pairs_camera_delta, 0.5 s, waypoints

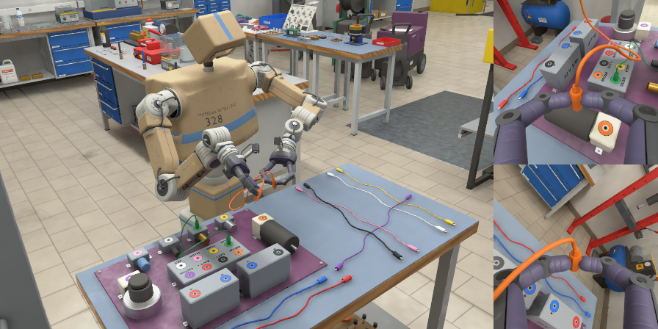R 32 85 1208, 52 68 -51, -39 -34 -85, 7, tips 0 -12 131, 0 11 131. L 87 66 1450, -32 78 -54, -89 -6 45, 7, tips 0 12 129, 0 -11 130. Base. Camera 906, -4 -90 -44

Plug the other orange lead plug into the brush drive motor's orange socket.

R: position x=-26 y=+96 z=+116 rotation rx=+21.0 ry=+10.5 rz=-19.9 grip=-7 thumb thumb_x=+0 thumb_y=+25 thumb_z=-21 index index_x=+0 index_y=-36 index_z=-34 | L: position x=-23 y=+41 z=+13 rotation rx=+1.8 ry=-8.1 rz=-1.4 grip=-7 thumb thumb_x=+0 thumb_y=-14 thumb_z=-9 index index_x=+0 index_y=+22 index_z=-16 | base forward=+0 left=+0 turn_left=+0.0
